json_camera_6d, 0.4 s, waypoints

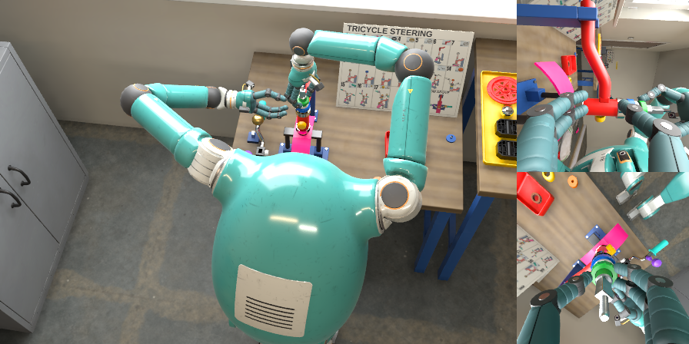R 132 -221 1753, 7 51 85, -76 58 -29, 27, tips 0 -23 145, 12 22 146, -12 21 146. L 76 -213 1869, 99 11 -13, -5 -51 -86, 42, tips 0 30 146, 12 -29 147, -12 -29 147. Base. Camera 1704, -7 -52 -85
{"right": {"position": [0.132, -0.221, 1.753], "rotation": [0.643, 0.633, -0.431, -0.763, 0.578, -0.289], "gripper": 0.027, "thumb": [0.000, -0.023, 0.145], "index": [0.012, 0.022, 0.146], "middle": [-0.012, 0.021, 0.146]}, "left": {"position": [0.076, -0.213, 1.869], "rotation": [0.162, -0.852, 0.498, -0.052, -0.511, -0.858], "gripper": 0.042, "thumb": [0.000, 0.030, 0.146], "index": [0.012, -0.029, 0.147], "middle": [-0.012, -0.029, 0.147]}, "base": [0.000, 0.000, 0.000]}

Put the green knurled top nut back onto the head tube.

{"right": {"position": [0.132, -0.219, 1.752], "rotation": [-0.259, 0.835, -0.485, -0.964, -0.189, 0.189], "gripper": 0.013, "thumb": [0.000, -0.002, 0.137], "index": [0.012, 0.005, 0.140], "middle": [-0.012, 0.007, 0.141]}, "left": {"position": [0.076, -0.212, 1.868], "rotation": [0.157, -0.850, 0.502, -0.066, -0.516, -0.854], "gripper": 0.042, "thumb": [0.000, 0.030, 0.146], "index": [0.012, -0.028, 0.147], "middle": [-0.012, -0.029, 0.147]}, "base": [-0.001, 0.000, 0.000]}
